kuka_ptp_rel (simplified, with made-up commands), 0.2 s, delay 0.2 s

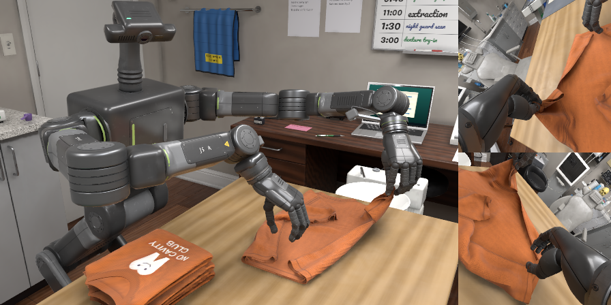R joints 104 28 -96 106 62 -70 68, 515 -22 66, -2 0 -100, 96 29 -2, 28, tips 15 25 124, 21 68 125, 4 68 125, -13 69 122, -28 71 109. L joints 95 31 -72 46 101 -73 -41, 677 225 106, 0 0 -100, -58 82 0, 0, tips 13 -41 123, 22 -48 125, 2 -48 125, -12 -47 122, -28 -49 109. Torso joints 223. Base. Camera 882 -752 543, -54 77 -34, 82 57 -2

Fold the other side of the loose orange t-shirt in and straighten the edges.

R: PTP_REL {A1 -0.32, A2 0.98, A3 0.06, A4 0.88, A5 -0.66, A6 0.08, A7 0.67}
L: PTP_REL {A1 0.00, A2 -0.02, A3 0.00, A4 -0.06, A5 0.01, A6 -0.01, A7 -0.03}
